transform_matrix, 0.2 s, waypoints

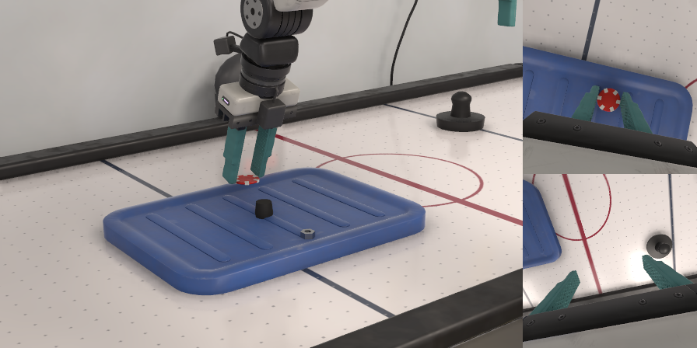R 653 -165 279, 0 0 -100, 0 -100 0, 110. L 867 206 61, 34 0 -94, 0 -100 0, 39. Camera -171 882 454, 79 -54 -31, -57 -82 -2
right matrix: 1.000 0.000 -0.001 0.653 0.000 -1.000 0.000 -0.165 -0.001 0.000 -1.000 0.279; gripper: 0.110
left matrix: 0.942 0.003 0.337 0.867 0.002 -1.000 0.002 0.206 0.337 -0.001 -0.942 0.061; gripper: 0.039

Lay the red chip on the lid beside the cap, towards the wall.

right matrix: 1.000 0.000 -0.001 0.653 0.000 -1.000 -0.001 -0.164 -0.001 0.001 -1.000 0.279
left matrix: 0.940 0.004 0.342 0.878 0.003 -1.000 0.002 0.224 0.342 -0.001 -0.940 0.052; gripper: 0.035
